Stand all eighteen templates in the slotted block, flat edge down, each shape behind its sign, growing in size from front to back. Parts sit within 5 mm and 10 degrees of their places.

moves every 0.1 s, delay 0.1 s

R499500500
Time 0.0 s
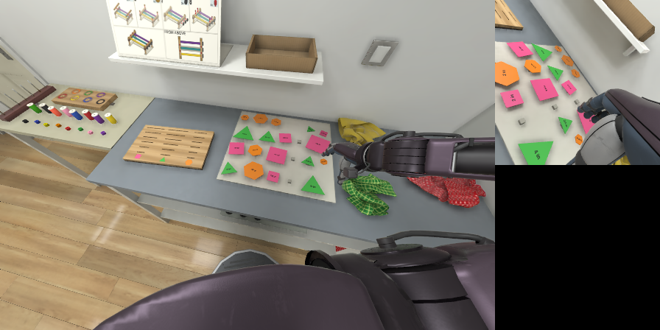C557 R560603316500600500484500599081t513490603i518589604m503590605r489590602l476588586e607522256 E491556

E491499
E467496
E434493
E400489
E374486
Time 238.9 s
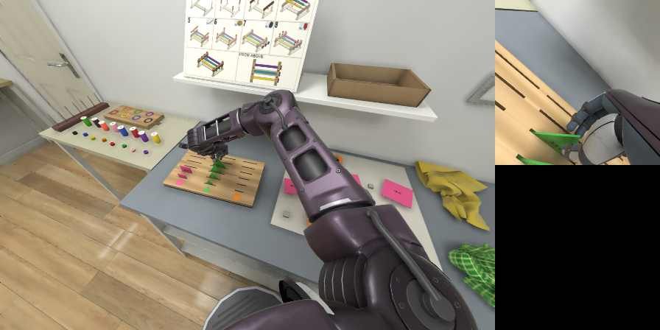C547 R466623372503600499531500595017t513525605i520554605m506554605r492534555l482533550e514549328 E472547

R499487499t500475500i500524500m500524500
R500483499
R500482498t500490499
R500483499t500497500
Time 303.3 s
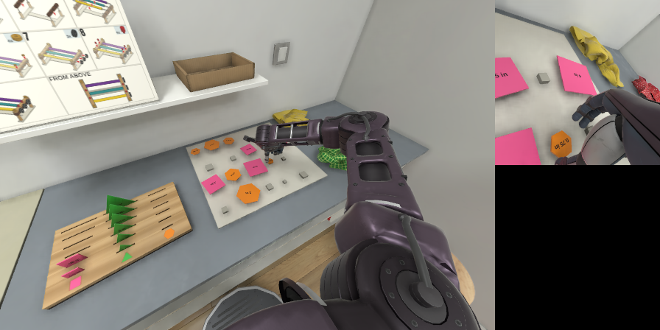C547 R522628380500600500554500584043t513512605i520569605m505568605r492534556l482532550e561557324 E472547

Rt500501500i500499500m500499500
Rt500499500i500498500m500499500
Rt500501500i500498500m500499500
R500499498t500507499i500494499m500495499r500500498l500501499
Rt500501500i500498500m500498500r500500499l500500501
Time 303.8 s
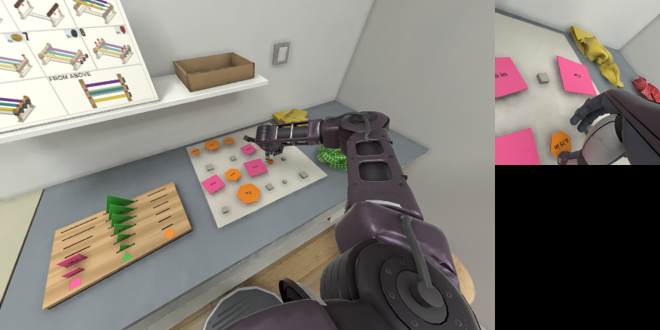C547 R523628380500600500554500584033t513517605i520563606m505562605r492534556l482532550e561557324 E472547

Rt500504499i500498499m500498499l500501500
Rt500499500i500501500m500501500r500500501l500500501
Rt500505499i500498500m500498500r500500499l500500499
Rt500506499i500497500m500498500r500500498l501500498
B500495506
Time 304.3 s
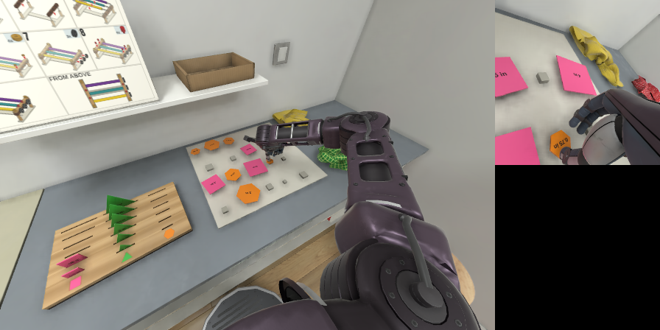C547 R523628380500600500554500584023t513523604i520559605m505559605r492534555l482533549e561557323 E472547

Rt500496501i500500501m500500501r500500502l500500501 B499483520
Ri500501500r500500502 B499469536
Rt500495501 B498461545
B499462543
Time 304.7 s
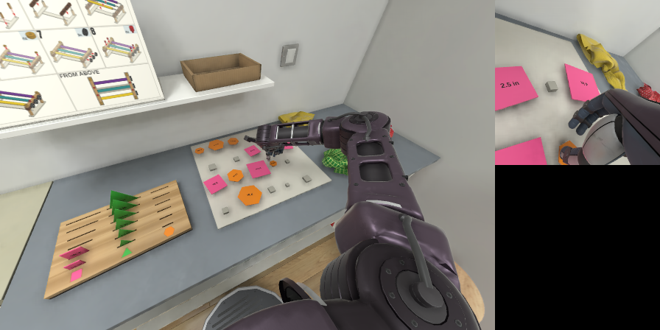C547 R523628381500600500554500584024t513521604i520558605m505558606r492534555l482533550e562557322 E472547

B499472532
B499486516
B498490514
B496481524
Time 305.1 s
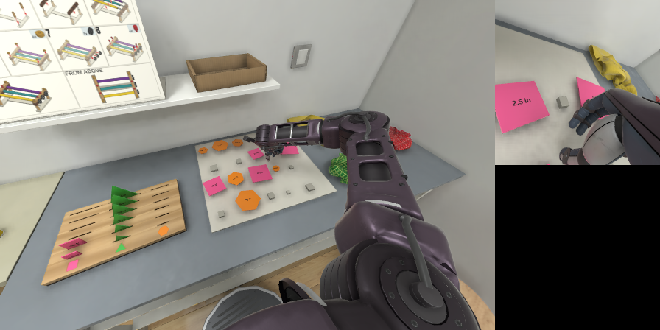C548 R522628380500600500554500584024t513521604i520558605m505558606r492534555l482533550e560557323 E472547

B494467539
B493461545
B493465541
B495478526
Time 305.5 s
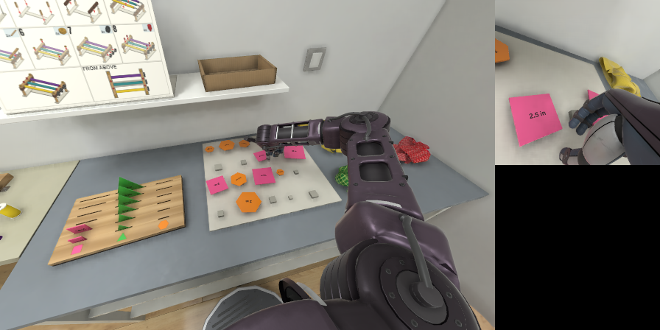C547 R523628380500600500554500584024t513521604i520558605m505558606r492534555l482533550e560557322 E472547

B497489514
B496487517
B491475531
B488464543
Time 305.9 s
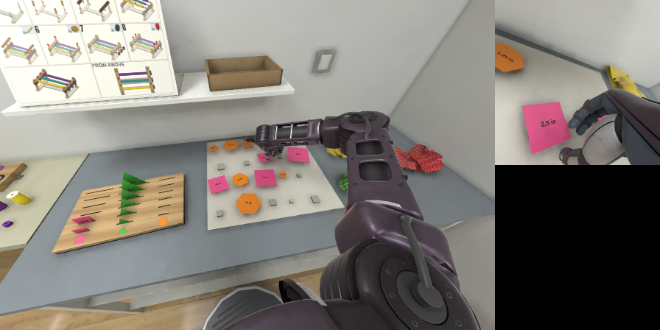C547 R523627380501600500554499584024t513521604i520558605m505558606r492534555l482533550e563557323 E472547

B487462544
B490470535
B495485518
hold
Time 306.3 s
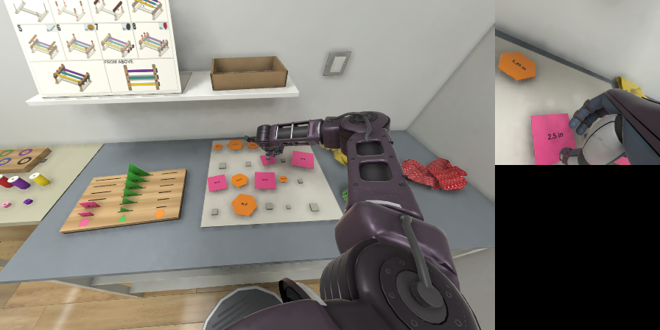C547 R522628380500600500554500584024t513521604i520558605m505558606r492534555l482533550e559557323 E472547

hold
hold
hold
hold
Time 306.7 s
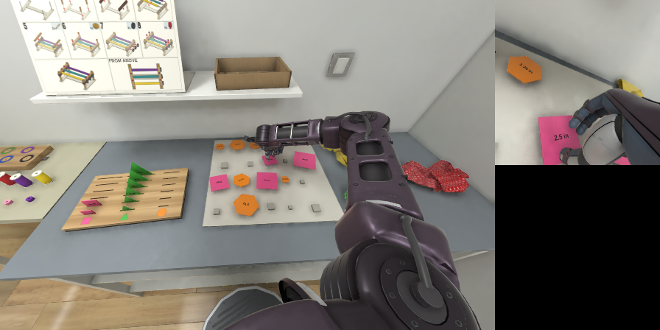C547 R523628380500600500554500584024t513521604i520558605m505558606r492534555l482533550e562557324 E472547

hold
hold
R501498496499498500500
R503497492498495501500
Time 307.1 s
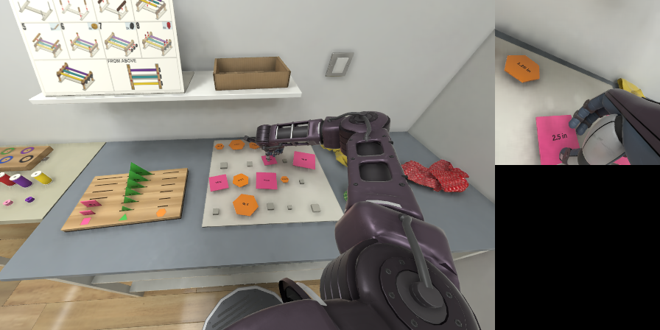C547 R523628380500600500554500584024t513521604i520558605m505558606r492534555l482533550e561557323 E472547

R507496487497491502500
R509494483497488502500
R511493479496485503500
R511494477494484503500
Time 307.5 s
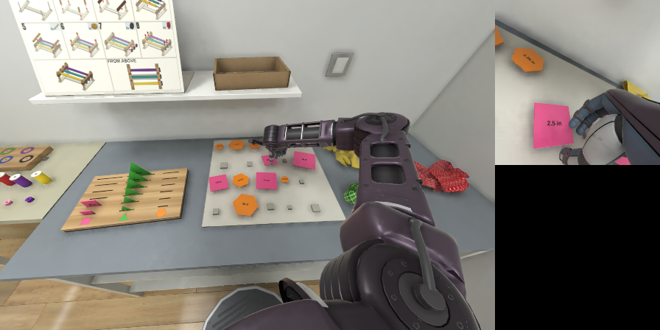C547 R526626375498600496542504591024t513521604i520558605m505558606r492534555l482533550e568556320 E472547

R511496476493483502500
R511498476493483502500
R511502476494483501500
R511505477494483501500
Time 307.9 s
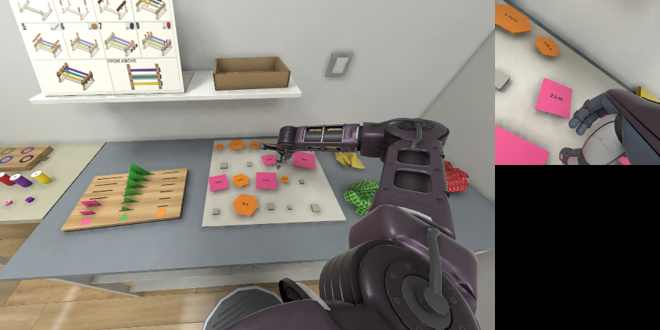C547 R530625365497599486519514597024t513521604i520558605m505558606r492534555l482533550e579555313 E472547

R510507478494484501500
R509508481494486501500
R507508486496490500500
R504507491497494499500
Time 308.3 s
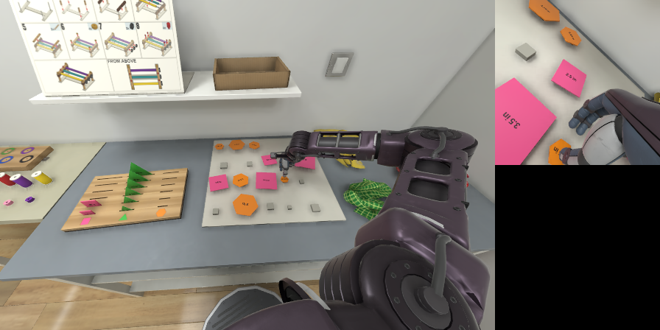C547 R534628357500598479499521598024t513521604i520558605m505558606r492534555l482533550e586556307 E472547

R502504495
R500501498499499500500
hold
hold
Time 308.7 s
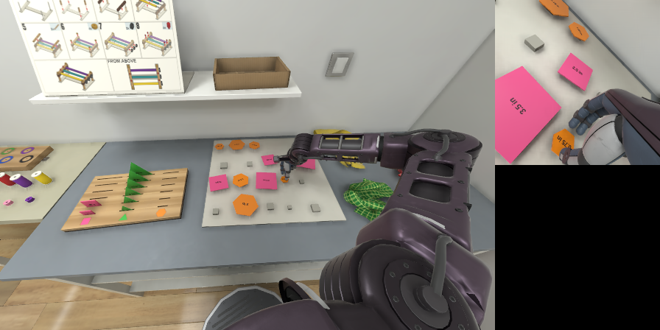C547 R535630356501597477495523597024t513521604i520558605m505558606r492534555l482533550e587556305 E472547

hold
R500504500
R500508500
R500510500
R499508500
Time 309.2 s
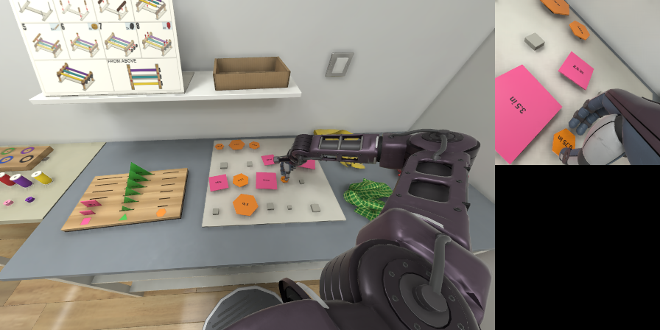C547 R535631356501597476495524597024t513521604i520558605m505558606r492534555l482533550e587557306 E472547

R499506500
R499504500
hold
hold
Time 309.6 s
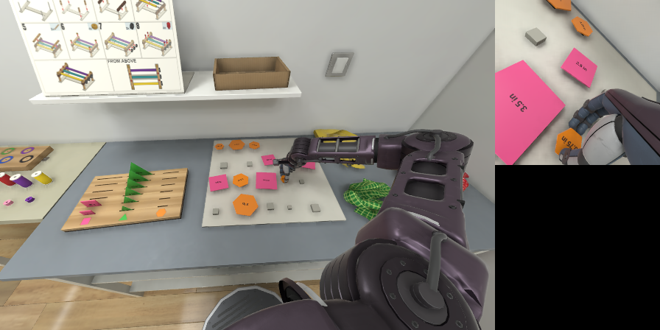C547 R535634356501597477495523597025t513520604i520558605m505558606r492534555l482533550e586557307 E472547

hold
R500501499498501500500i500498500m500496499
R500502498496501500500i500497500m500494499
R500502498494501499500i500497501
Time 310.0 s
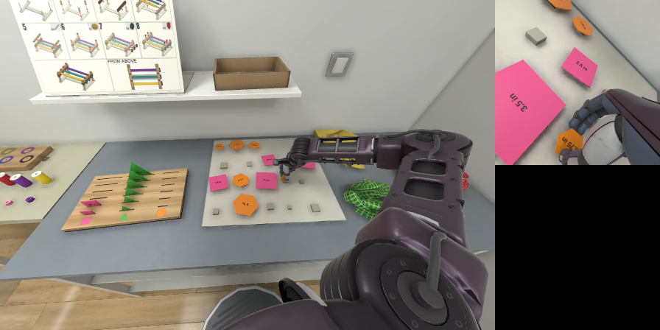C547 R535634356501597476495524597025t513520604i520557605m505557605r492534555l482533550e586557307 E472547

R499501498493500499500t500501500i500496500m500496500
R499501499490500499500i500496500m500496500
R500501500487500499500i500495500m500496500
R500501502484500499500m500496500
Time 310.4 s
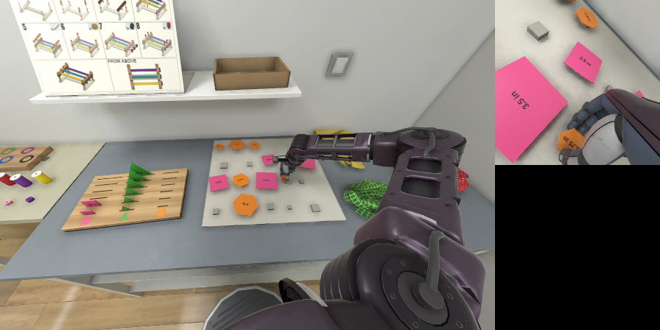C547 R536634355502594466496534594019t513520604i520552605m505551605r492534555l482533550e584557309 E472547

R499501503483500500500i500497500m500496500e482497516
R499500502486500500500i500496500m500501500
R499498501491500500500t500504499i500501500m500500499
R499497500t500509498i500499499m500498499r500500499l501500499
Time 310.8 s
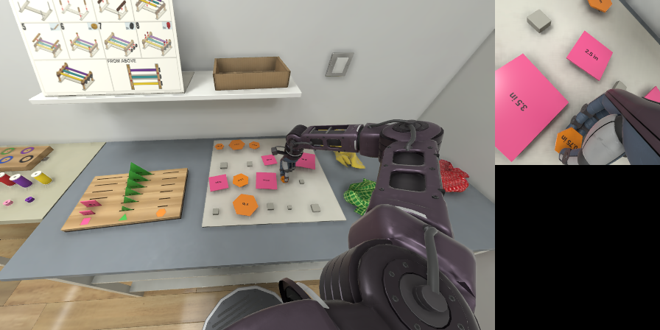C547 R536634356502585447496553585014t513520604i520547605m505547605r492534555l482533550e578556314 E472547

R499496499r500500498l501500498
R499493496t501507499i500497499m500497499r500500497
R500489493t500503500l500500498
R500485493r500500498l500500498
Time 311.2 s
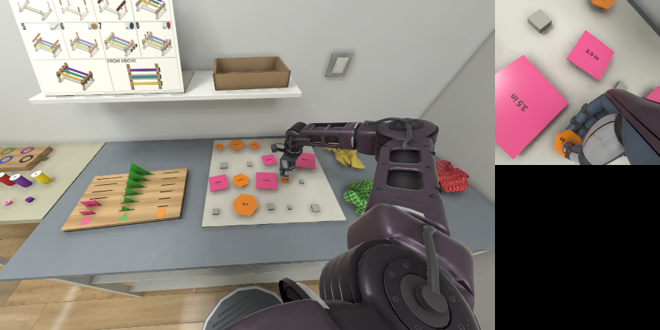C547 R535633356502583444496556583006t513529603i520547604m505548605r492534553l482533548e577556314 E472547

R500483496t500502500i500498500m500496499r500501498
R499488499t500503499m500497500l500501498
R499495500t500500502i500499502m500498502r500500504l500500503
Rt500500502i500499502m500498502
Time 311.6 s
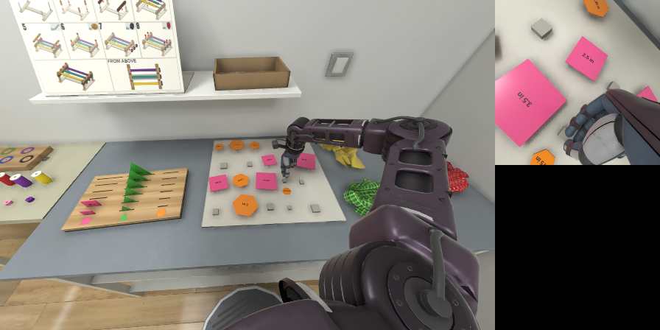C547 R536627354502583444496556583000t513531603i520544604m505544604r492534551l482533546e579554313 E472547

Rt500500502i500497501
Rt500504500
Rt500503500i501500500m500499499
Rt499493502i501514503m499495494
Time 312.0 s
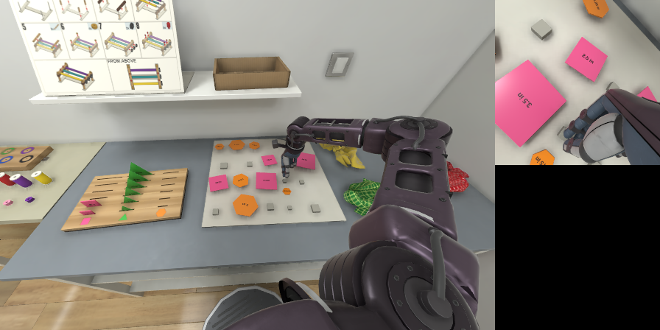C547 R536627354502583444496556583000t513532605i520542606m505542606r492534555l482533550e579554313 E472547

Rt499478503i499529503m499490479
Rt500469501i494539499m500492465
Rt501467497i494530497m501499467
Rt501476496i496520496
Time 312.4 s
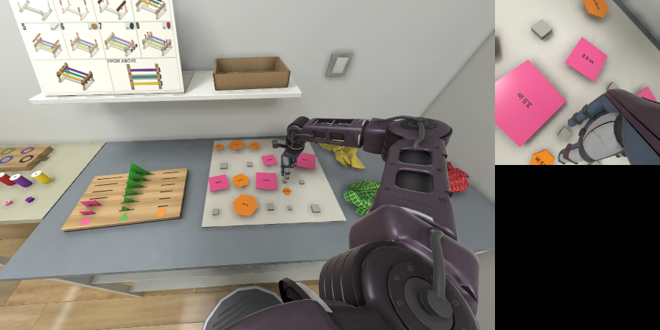C547 R536627354502583444496556583023t512515608i519568609m504532584r492534555l482533550e579554313 E472547

Rt500485497i496511497
Rm500502497
Rt500497499m500502497
hold
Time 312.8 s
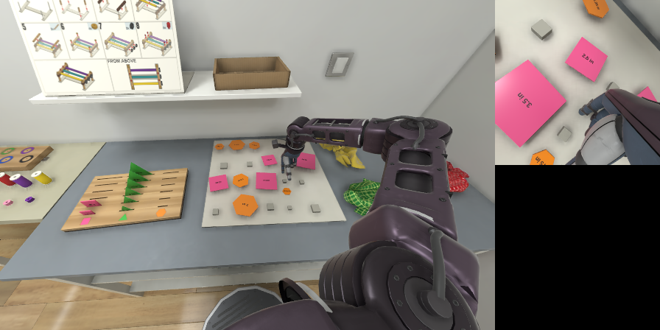C547 R536627354502583444496556583058t513491604i513587604m505535564r492534555l482533550e579554313 E472547

R500499497501500500500t500508500i500492499
R500498495504500500500t500513497i500488493
R500497492508501500500t500515490i500487490
R500496488513502500500t500513487i500489487
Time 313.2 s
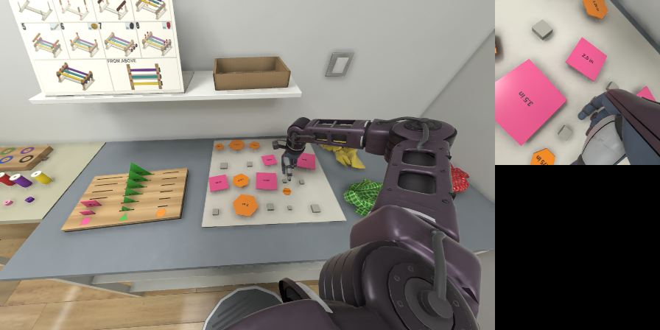C547 R536627353502585447496553585044t513500603i513576602m505537562r492534555l482533550e580554312 E472547

R500496485516503500500t500510490i501490493
R500498482519503500500t500511495i501489497
R500500481520503500500t500507499i500497500
R500502480520502500500t500504499i500497499r500500499
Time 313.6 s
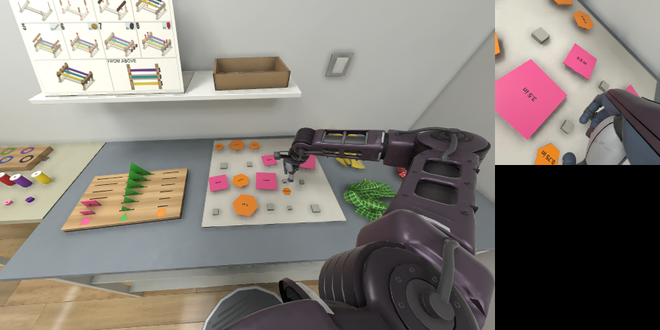C547 R536626348500595468500532595023t513514591i513563592m505537562r492534555l482533550e588555305 E472547

R500505482519502500500t501502499i501498499r499500500
R500508484518502499500r500500501
R499509488514502499500i500498500r500500501
R499509491510501500500t500499500i500498500
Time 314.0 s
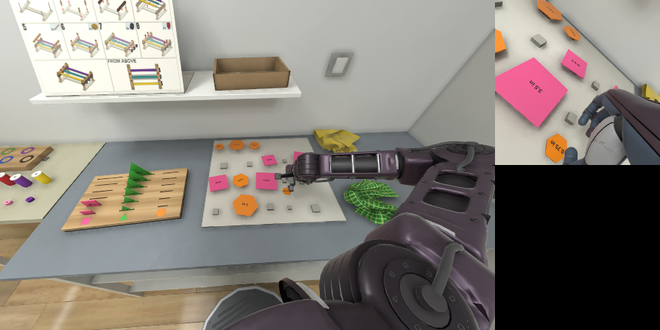C547 R536629343500600493503507600019t514517590i514561591m505537562r491534556l482533550e593557298 E472547

R499507495506501500500t500503500i501495499m500500499r500500498l500500499
Rt500501500i500499500m500499500r500500499l501500500
Ri500501500m500500501
Rm500500501r500500501l500500501
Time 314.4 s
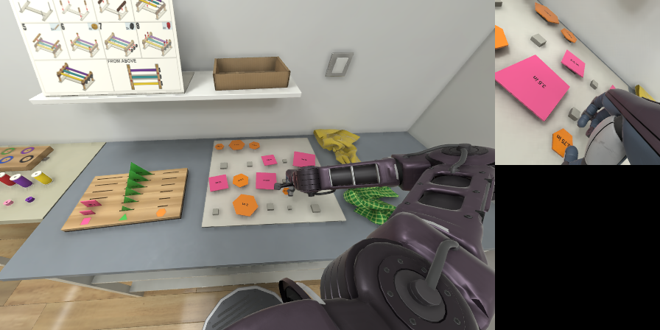C547 R536631341500600500504500600016t514519590i514558591m505536562r492534555l482533549e594558298 E472547

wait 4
R499500500
hold
R499500500
hold
hold
R499504500
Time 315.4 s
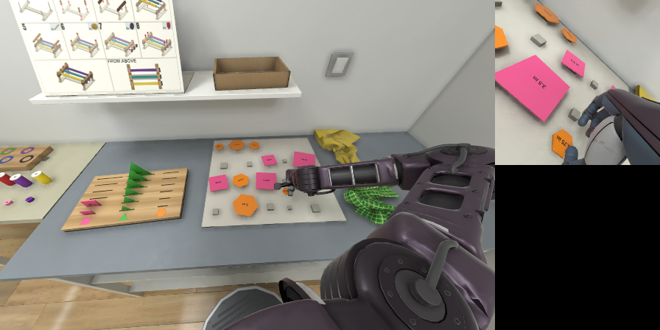C547 R536631341500600500504500600017t514518590i514560591m505537563r492534556l482533550e593558298 E472547

R499508500
R499511500
R499510499
R500510499
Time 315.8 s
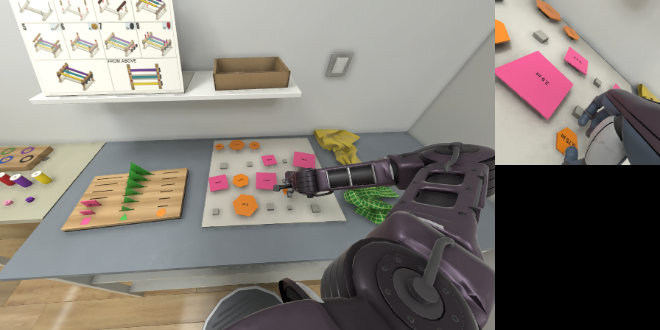C547 R536635341500600500504500600017t514518590i514560591m505537563r492534556l482533550e592559299 E472547

R500510499
R499507500
hold
hold
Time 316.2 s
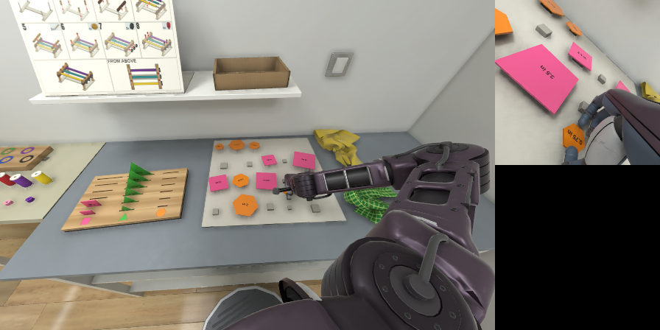C547 R536638341500600500504500600017t514518590i514560591m505537563r492534556l482533550e591560301 E472547

R500499499
hold
R500500499
R499502499500500501500
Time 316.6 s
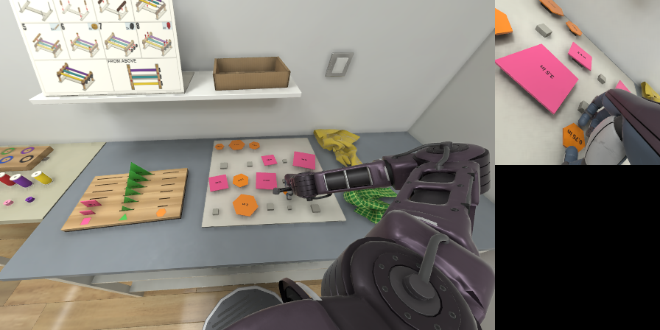C547 R536638341500600500504500600017t514518590i514560591m505537563r492534556l482533550e591560300 E472547

R500503499
R500503500
R499503500
R499503500
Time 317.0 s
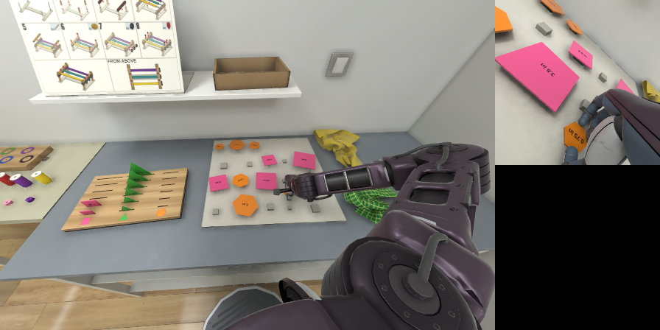C547 R536639341499600500504500600017t514518590i514560591m505537563r492534556l482533550e591560300 E472547

R499499500
Ri500501501
Ri499501501
hold
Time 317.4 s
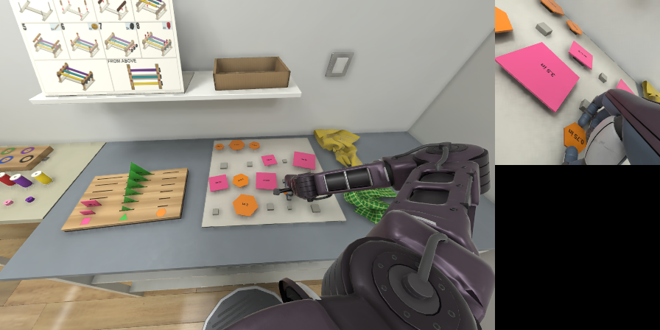C547 R536639341499600500504500600017t514518590i514560591m505537563r492534556l482533550e591560300 E472547

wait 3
R499501499
hold
hold
Ri500501501
hold
hold
Rt500505500i500496500
Ri500495500
hold
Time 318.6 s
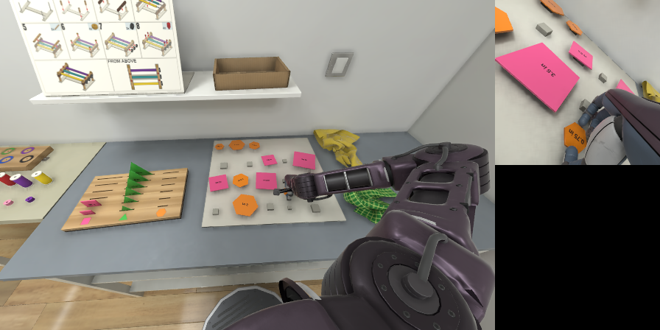C547 R536639341499600500504500600017t514519590i514560591m505537563r492534556l482533550e591560301 E472547

Rt500501500i500498500
Rt501503499i501496499m500500498r500500498l501500498
Ri501496498m500500497
Rt501505499i501495499r500500497
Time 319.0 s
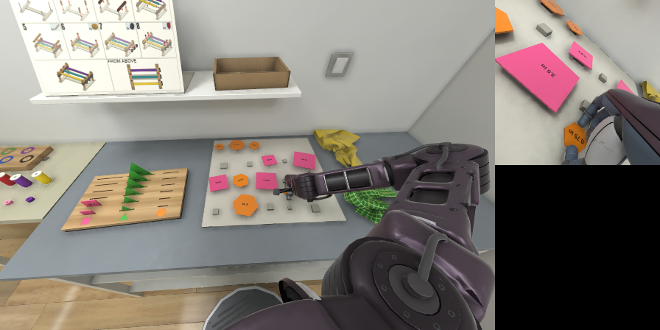C547 R536639341499600500504500600016t514519591i514559592m505537562r492534555l482533549e591560301 E472547

Rt500505499m500500497l500500498
hold
Rm500500497r500500498l500500498
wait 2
Rm500500498r500500498l500501498
